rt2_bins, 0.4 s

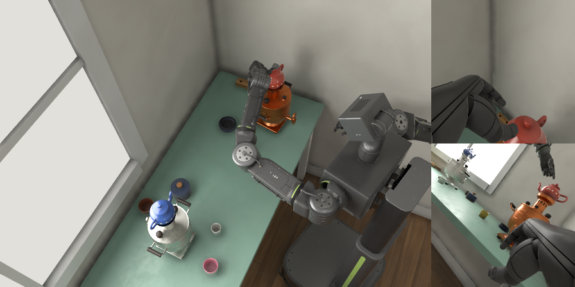R 289 -329 67, 36 42 -83, 68 49 54, 19, tips 13 17 104, 13 62 105, 5 36 63, -9 34 55, -18 33 50. L 607 -176 421, -4 -70 -71, -99 15 -9, 20, tips 13 -17 104, 12 -62 105, 6 -36 62, -8 -34 55, -18 -33 50. Base. Camera -131 777 1748, 42 -35 -84, -74 -67 -9

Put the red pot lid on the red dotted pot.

0 128 128 128 128 128 128 192 128 128 128 128 128 128 128 128 128 128 128 128 128 128 128 128 138 137 128 128 128 189 128 128 128 128 128 128 128 128 128 128 128 128 128 128 128 128 128 128
